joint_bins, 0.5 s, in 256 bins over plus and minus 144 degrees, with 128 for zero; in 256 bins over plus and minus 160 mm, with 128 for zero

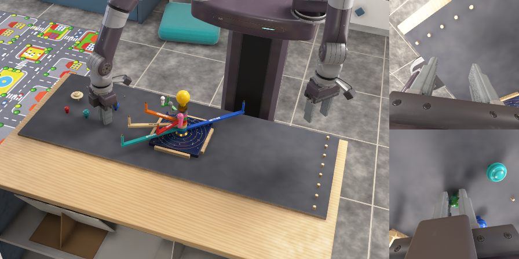R joints 25 66 25 60 0 29 6, 481 -384 30, 0 1 -100, -52 -86 0, 18. L joints 17 19 41 100 0 20 -148, 381 289 179, 0 0 -100, 76 -66 0, 54. Torso joints 744. Base. Camera 1635 268 1156, -72 -21 -67, -32 95 5

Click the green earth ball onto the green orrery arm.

126 115 131 138 128 128 130 1 128 128 128 128 128 128 128 147 128 128 128 128
